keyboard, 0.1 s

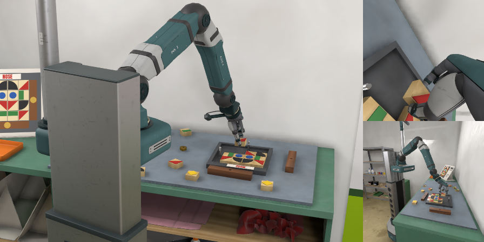R 242 741 1893, 30 95 -8, 27 0 96, 22, tips 15 21 124, 15 71 125, 6 45 63. Base. Camera 821, 1 33 94, 100 -2 0

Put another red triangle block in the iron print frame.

> f12 x15
